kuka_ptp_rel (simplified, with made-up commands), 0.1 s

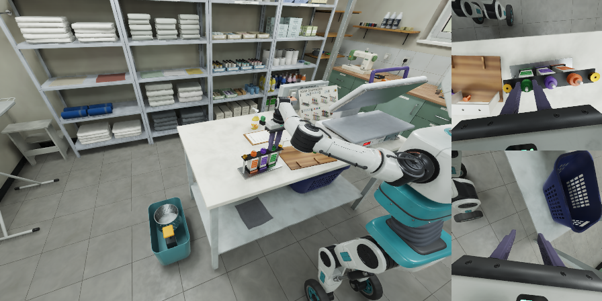R joints -43 19 23 130 -145 71 -72, 258 -360 728, 36 7 -93, 86 -41 31, 60. L joints 110 60 -111 79 -80 88 -151, 506 433 990, 0 0 -100, -21 98 0, 31. Torso joints 377. Base. Camera -244 915 1610, 76 -21 -61, -25 -97 3

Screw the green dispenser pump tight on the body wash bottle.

L: GRIP(42.6)
